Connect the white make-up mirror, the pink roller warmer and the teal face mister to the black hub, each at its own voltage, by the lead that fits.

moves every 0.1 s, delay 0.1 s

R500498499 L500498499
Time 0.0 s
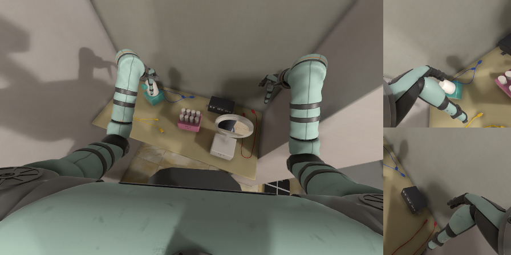C562 R576601351500600500505500600080t513490603i518589604m503590605e591604274 L452609370500600500495500400081t513510603i518411604m503411605e430606288 E504561

Lm500501500
Li498500500m500516499
Li496500500m500537488
Li496500500m501546468
Li497500500m502535463
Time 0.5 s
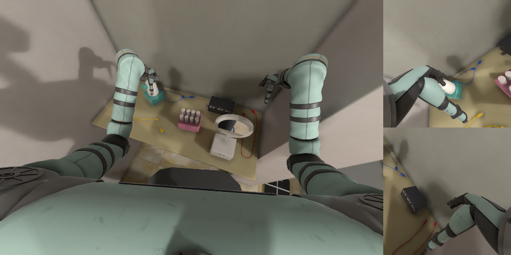C562 R576601351500600500505500600080t513490603i518589604m503590605e591604274 L452609370500600500495500400073t513510603i515411604m503439599e430605289 E504561

Lm501515474
hold
L499499499m500501494
hold
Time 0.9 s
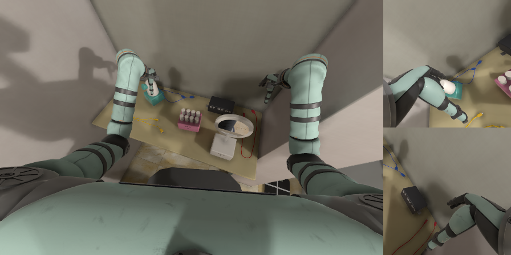C562 R576601351500600500505500600080t513490603i518589604m503590605e591604274 L452609370500600500495500400061t513511603i513411604m505463565e430605289 E504561

Rm500499500
Ri498500500m500484499
Ri496500500m500463488
Ri496500500m501453468
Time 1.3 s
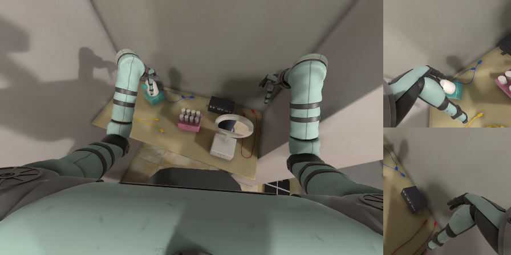C562 R576601351500600500505500600077t513490603i516589604m503571603e591604274 L452609370500600500495500400061t513511603i513411604m505464563e430605288 E504561

Ri497500500m502465463
Rm501485474
hold
Rm500499495
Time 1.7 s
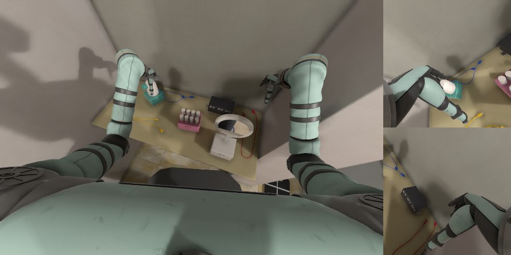C562 R576601351500600500505500600060t513490603i513589604m505537567e591604274 L452609370500600500495500400061t513511603i513411604m505464563e430605288 E504561

Rm500500496
L501497500501501500500
L506493504503506502500e491494505
L514489510507513505500e479486512
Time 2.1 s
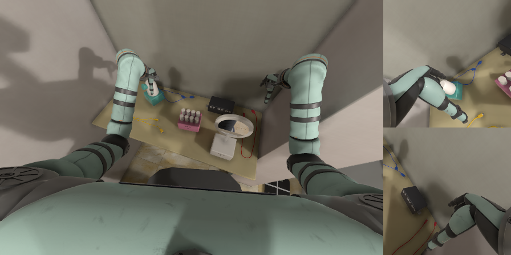C562 R576601351500600500505500600061t513489603i513589604m505537563e591604274 L453608371499600502491502400061t513511603i513411604m505464563e429604289 E504561

R499499499 L519487515509520508500e468477517
L519491515509524510500e459468520
L510500512508526512500e453459518
L494510509505524513500e450453513
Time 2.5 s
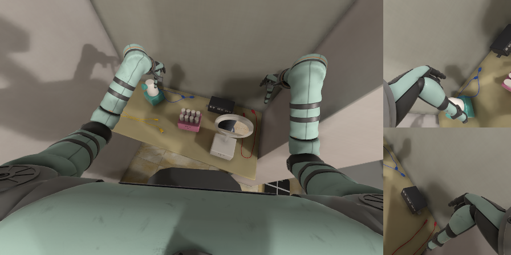C562 R576601351500600500505500600061t513489603i513589604m505537563e591604274 L460606378485597517457509410061t513511603i513411604m505464563e412591297 E504561

L475515507502519512500e452449507
L460517506500513510500e457451501
L454513504500507507500e466458497
L459508501499503505500e476469495
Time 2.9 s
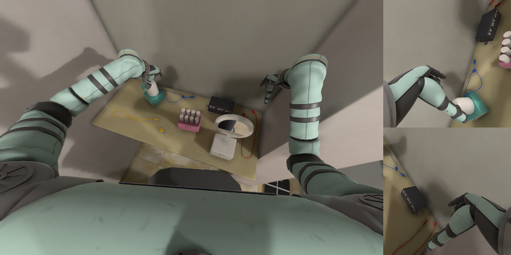C562 R576601351500600500505500600061t513489603i513589604m505537563e591604274 L448612381475594523439503421061t513511603i513411604m505464563e397575298 E504561

L474503500e487481496
L490500499500501501500
hold
L501499499500500500500
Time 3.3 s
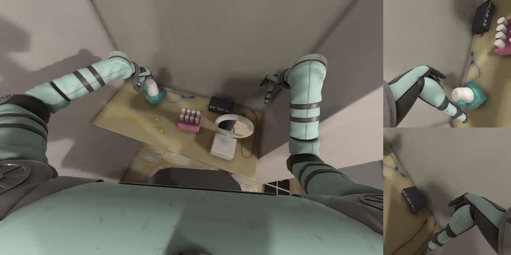C562 R576601351500600500505500600061t513489603i513589604m505537563e591604274 L438614381472593523437500422061t513511603i513411604m505464563e390566297 E504561

hold
R499498498t500503501i500498501 Lt500497501i500502501
R495495494500499500500t500508501i500492501 Lt500492501i500508501
R489491490500497499500t500511501i500489501 Lt500489501i500511501
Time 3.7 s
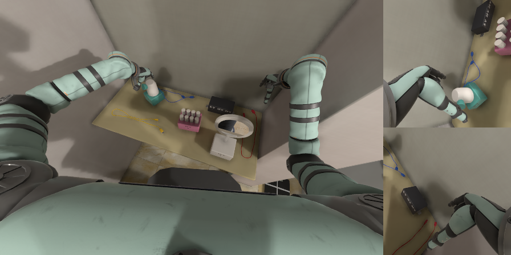C562 R575601350500600500505500600056t513493604i513585605m505537563e591604273 L438614381472593523437500422056t513507604i513414605m505464563e390566296 E504561

R478487485501494498500t500512500i500488500 Lt500488500i500512500
R468484481502491498500t500511500 Lt500489500
R461485479502488497500t500512500i500492499 Lt500488500i500508499
R457487480502485497500t500514500i500488500 L500498499t500486500i500512500
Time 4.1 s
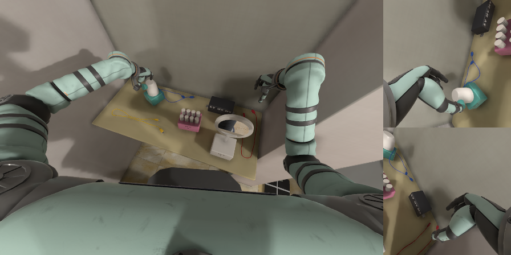C562 R562595343504600503492498600034t513507605i513572605m505537563e588605275 L438614381472593523437500422035t513493605i513428605m505464563e390566296 E504561

R456490482503483496500t500503500i500496500e486502507 Lt500497500i500504500m500500499
R458493484503483496500t501513498i501486498m500500498e485502507 Lt501487498i501514498m500500498
R460495486502483496500t500501500i500497500m500500499e486501507 Lt500499500i500503500m500500499
R462496488503483496500t500502500i500497500e487500507 Lt500498500i500503500
